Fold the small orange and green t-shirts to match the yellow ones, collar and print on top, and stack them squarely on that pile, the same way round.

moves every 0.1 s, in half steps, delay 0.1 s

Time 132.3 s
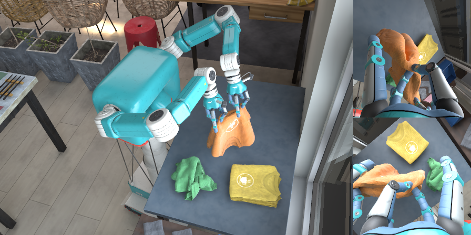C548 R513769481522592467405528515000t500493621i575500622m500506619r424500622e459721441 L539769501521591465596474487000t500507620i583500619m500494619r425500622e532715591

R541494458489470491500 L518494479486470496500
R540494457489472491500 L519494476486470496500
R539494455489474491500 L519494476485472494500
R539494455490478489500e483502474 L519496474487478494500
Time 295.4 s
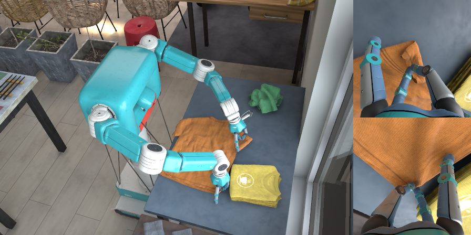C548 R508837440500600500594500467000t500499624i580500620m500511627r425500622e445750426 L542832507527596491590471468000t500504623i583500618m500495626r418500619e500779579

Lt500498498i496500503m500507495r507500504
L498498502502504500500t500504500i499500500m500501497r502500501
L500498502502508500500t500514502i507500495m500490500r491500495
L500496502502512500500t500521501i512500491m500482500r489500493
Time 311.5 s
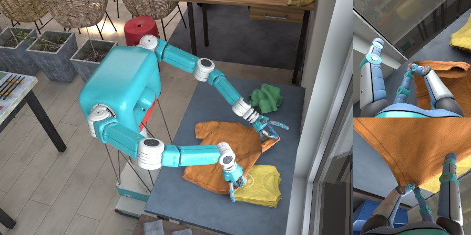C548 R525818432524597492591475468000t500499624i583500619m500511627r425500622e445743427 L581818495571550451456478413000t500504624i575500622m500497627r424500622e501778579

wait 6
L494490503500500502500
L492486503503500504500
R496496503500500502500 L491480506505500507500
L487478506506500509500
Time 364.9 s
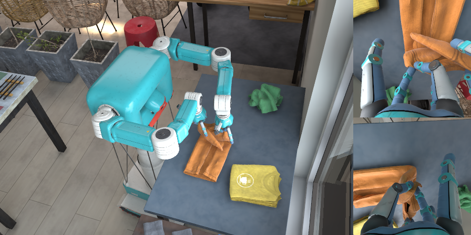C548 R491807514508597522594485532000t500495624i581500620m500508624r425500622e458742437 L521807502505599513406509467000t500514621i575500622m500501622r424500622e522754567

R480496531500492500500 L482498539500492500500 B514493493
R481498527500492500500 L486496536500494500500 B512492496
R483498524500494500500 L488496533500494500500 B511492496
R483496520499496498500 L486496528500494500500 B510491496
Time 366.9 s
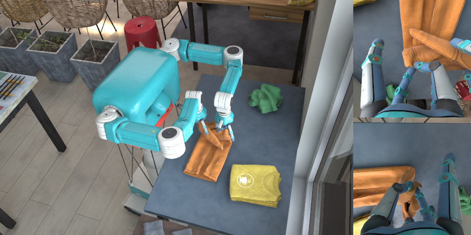C548 R491807516507597523592485535000t500495624i582500619m500508624r425500622e464742437 L522807505504599513407509463000t500514621i575500622m500501622r424500622e536755568

R488500479 L489500480
R487500473502500499500 L487502475
R487502467 L485502469
R483504463 L482504466
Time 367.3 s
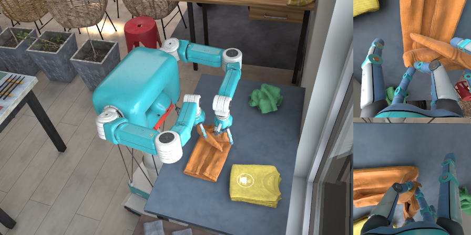C548 R489808511508597523592484535000t500495624i582500619m500508624r425500622e462743433 L520808500504599513407509463000t500514621i575500622m500501622r424500622e534755564

R483506463 L482506466
R483506463501500497500 L484506465
R483508462 L484506465
R483508462 L481508464497500499500
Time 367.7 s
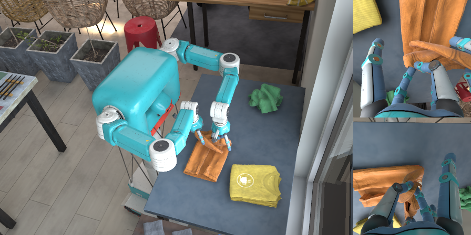C548 R485810503508597524592483535000t500495624i582500619m500508624r425500622e456744425 L517810492504599513407509463000t500514621i575500622m500501622r424500622e531756556

R483508463 L482508466496500499500
R481512464 L485510467494500502500
R481514462502500499500 L484512465494500502500
R483514463 L482516466494500502500
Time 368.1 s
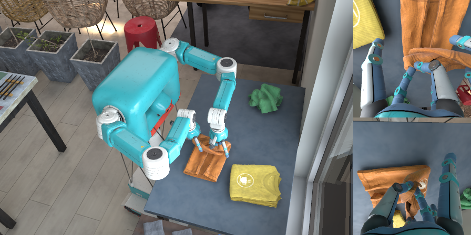C548 R482813495509597524592483535000t500495624i582500619m500508624r425500622e450746418 L513813484504599510407507463000t500514621i575500622m500501622r424500622e527757550

R483516463e467502471 L482516466494500502500
R484518465 L483518470494500502500
R485518467 L483518470494500502500
R485518467502500499500 L485518469494500502500
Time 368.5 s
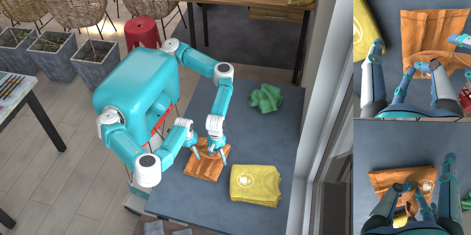C548 R478817487509596525592482535000t500495624i583500619m500508624r425500622e443747412 L510817477502600507407505463000t500514621i575500622m500501622r424500622e522760545

R485520469 L486520471494500502500
R486524471 L487522473
R486526471 L485524474496500499500
R487526473 L485526475494500500500
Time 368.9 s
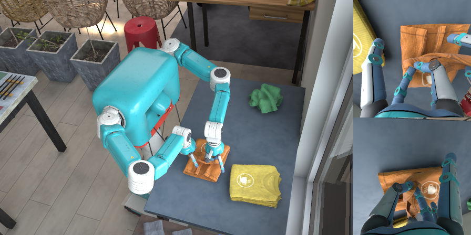C548 R475822480509596526592482535000t500495624i583500619m500508624r425500622e436750407 L507822471501600504407503463000t500514621i575500622m500502622r424500622e518763540

R488524477 L488524479
R492522482 L492522482496500501500
R491518486 L491518486
R492514488 L492514490498500501500
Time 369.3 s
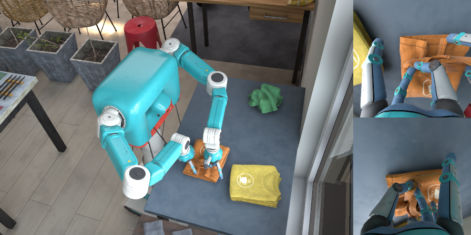C548 R473828475509596526592482535000t500495624i583500619m500508624r425500622e431753404 L505828466501600500407501463000t500514621i575500622m500502622r424500622e514766537

R495508491 L496508493
R497504497
L497498499
hold
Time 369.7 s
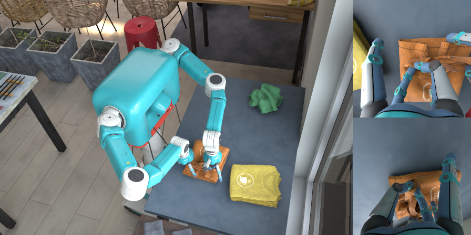C548 R472830473509596526592482535000t500495624i583500619m500508624r425500622e430755403 L504830465500600500407500463000t500514621i575500622m500502622r424500622e512767536

hold
hold
hold
hold
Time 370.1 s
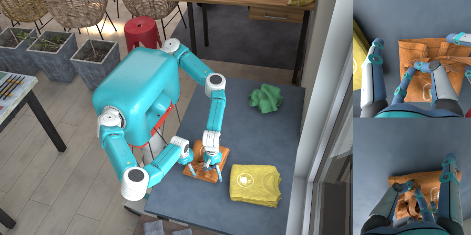C548 R472830474509596526592482535000t500495624i583500619m500508624r425500622e430755403 L504830464500600500407500463000t500514621i575500622m500502622r424500622e512767536

hold
hold
hold
hold
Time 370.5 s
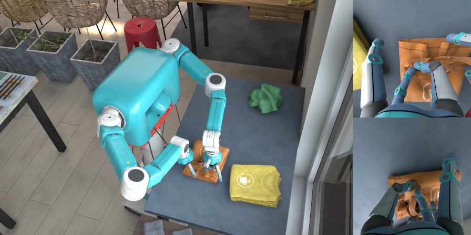C548 R472830474509596526592482535000t500495624i583500619m500508624r425500622e430755403 L504830464500600500407500463000t500514621i575500622m500502622r424500622e512767536

hold
hold
hold
hold
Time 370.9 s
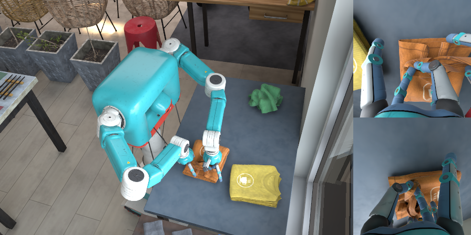C548 R472830474509596526592482535000t500495624i583500619m500508624r425500622e430755403 L504830464500600500407500463000t500514621i575500622m500502622r424500622e512767536

hold
hold
hold
hold
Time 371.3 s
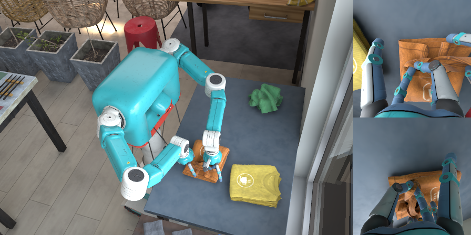C548 R472830474509596526592482535000t500495624i583500619m500508624r425500622e430755403 L504830464500600500407500463000t500514621i575500622m500502622r424500622e512767536

hold
hold
hold
hold
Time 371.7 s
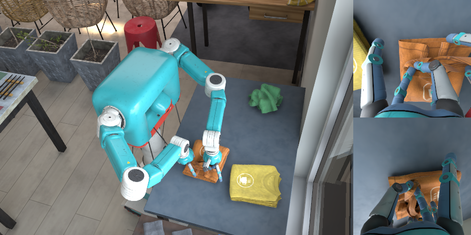C548 R472830474509596526592482535000t500495624i583500619m500508624r425500622e430755403 L504830464500600500407500463000t500514621i575500622m500502622r424500622e512767536

hold
hold
hold
hold
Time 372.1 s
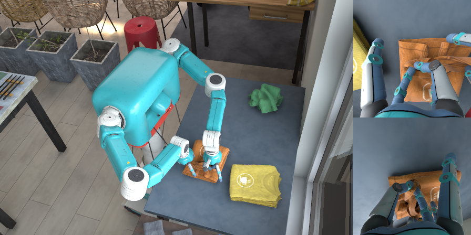C548 R472830474509596526592482535000t500495624i583500619m500508624r425500622e430755403 L504830464500600500407500463000t500514621i575500622m500502622r424500622e512767536

hold
hold
hold
hold
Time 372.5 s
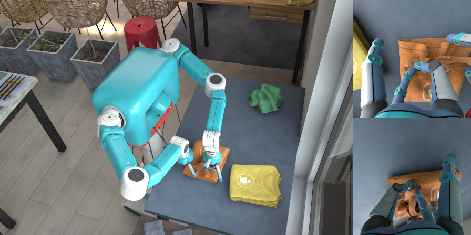C548 R472830474509596526592482535000t500495624i583500619m500508624r425500622e430755403 L504830464500600500407500463000t500514621i575500622m500502622r424500622e512767536

hold
hold
hold
hold
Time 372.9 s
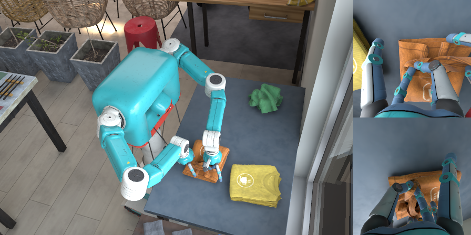C548 R472830474509596526592482535000t500495624i583500619m500508624r425500622e430755403 L504830464500600500407500463000t500514621i575500622m500502622r424500622e512767536

hold
hold
hold
hold
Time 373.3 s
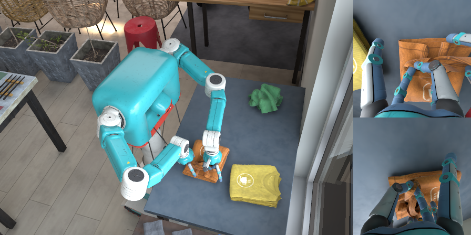C548 R472830474509596526592482535000t500495624i583500619m500508624r425500622e430755403 L504830464500600500407500463000t500514621i575500622m500502622r424500622e512767536

hold
hold
hold
hold
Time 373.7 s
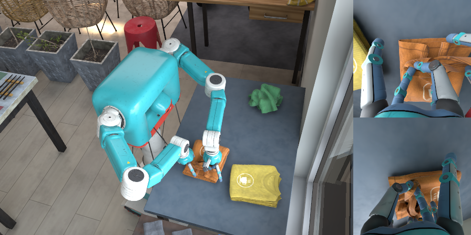C548 R472830474509596526592482535000t500495624i583500619m500508624r425500622e430755403 L504830464500600500407500463000t500514621i575500622m500502622r424500622e512767536

hold
hold
hold
hold
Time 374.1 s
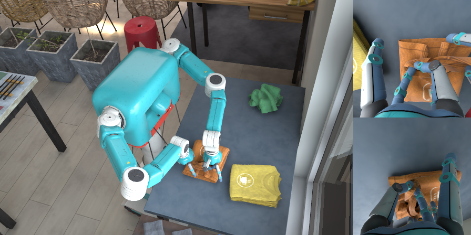C548 R472830474509596526592482535000t500495624i583500619m500508624r425500622e430755403 L504830464500600500407500463000t500514621i575500622m500502622r424500622e512767536

hold
hold
hold
hold
